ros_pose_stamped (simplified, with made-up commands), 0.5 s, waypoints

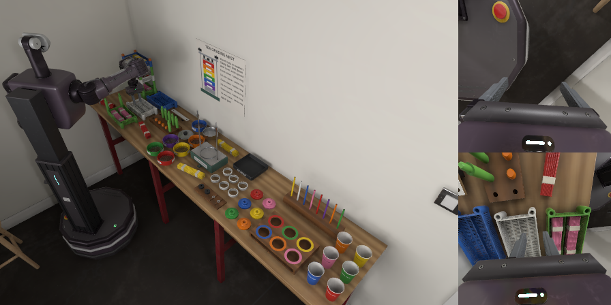R 519 -223 923, 0 0 -100, -80 60 0, 34. L 74 293 393, 0 0 -100, 0 100 0, 110. Base. Camera -1198 -1250 2101, 73 16 -66, 21 -98 0
right_pose: {position: {x: 0.5191, y: -0.2227, z: 0.9226}, orientation: {x: -0.445, y: 0.896, z: -0.001, w: 0.001}}
right_gripper: {position: 0.0337}
left_pose: {position: {x: 0.0738, y: 0.2934, z: 0.3931}, orientation: {x: 0.000, y: -1.000, z: 0.000, w: 0.001}}
left_gripper: {position: 0.1100}
base: {forward: 0.0000, left: 0.0000, turn_left: 0.000}

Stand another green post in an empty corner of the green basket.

right_pose: {position: {x: 0.5241, y: -0.3986, z: 0.9310}, orientation: {x: -0.449, y: 0.893, z: -0.005, w: -0.001}}
left_pose: {position: {x: 0.0739, y: 0.2932, z: 0.3933}, orientation: {x: 0.000, y: -1.000, z: 0.000, w: 0.000}}
